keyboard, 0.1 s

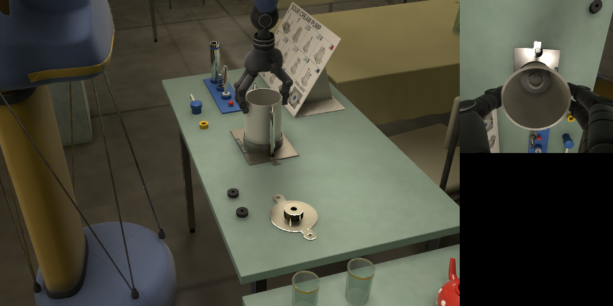R 79 724 1374, 0 100 1, -96 0 -27, 103, tips 0 -65 177, 15 60 178, -15 61 178. Base. Camera 876, -2 55 84, 100 3 0

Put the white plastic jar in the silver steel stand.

> f3 x15
